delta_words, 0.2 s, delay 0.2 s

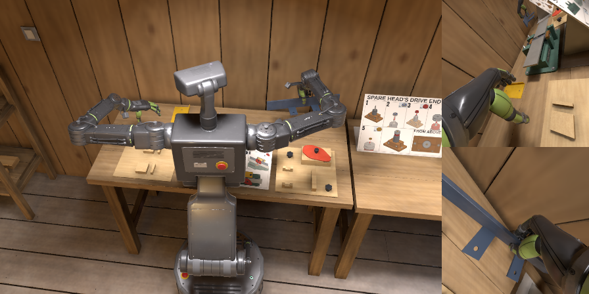R 386 1324 1601, 19 97 -12, -13 15 98, 2, tips 16 39 123, 21 56 126, 4 56 126, -13 56 122, -31 80 112. L -408 1333 1505, 23 97 12, -86 26 -44, 89, tips 16 6 124, 21 -99 125, 4 -99 125, -13 -99 121, -27 -98 106. Base. Camera 1501, -2 72 70, 100 3 0

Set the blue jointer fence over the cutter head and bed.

R left 35 up 22 near 26 ccw 18 close 2t504532483i498478490m501489495r500500500l500500500 L right 0 tipaway 0 open 1t500500501i500500500m500500500r500499500l500498499
